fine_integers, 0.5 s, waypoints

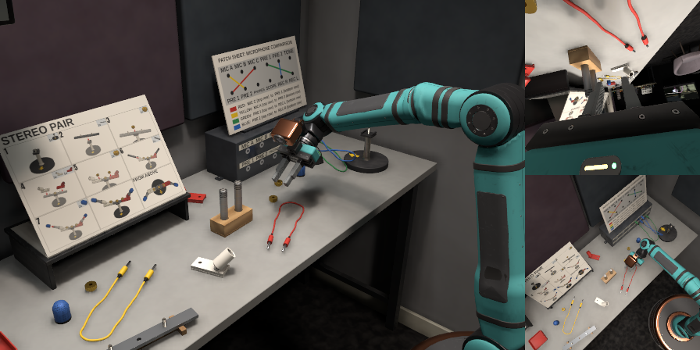R 546 -431 127, 59 56 -58, -69 73 -1, 32. Base. Camera 738 858 790, -9 -89 -45, -99 11 0
54643,-43149,12727,-8261,20616,4185,3165,0,0,0

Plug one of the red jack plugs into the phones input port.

58514,-33043,5739,-12016,19077,6325,3165,-3,10,1
